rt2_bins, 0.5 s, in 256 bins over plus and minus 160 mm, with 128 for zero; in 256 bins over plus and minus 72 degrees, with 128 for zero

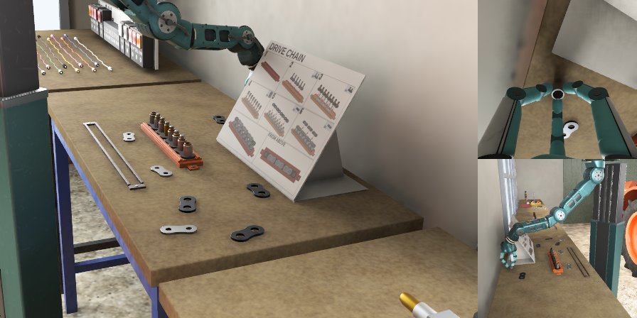R 606 -228 26, 0 0 -100, -75 67 0, 22, tips 0 -18 152, 17 10 152, -17 10 152. Base. Camera -903 -1024 551, 81 46 -35, 51 -86 4

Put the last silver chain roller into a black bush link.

0 128 129 128 128 128 127 250 128 136 125 118 122 123 137 123 123 128 128 128
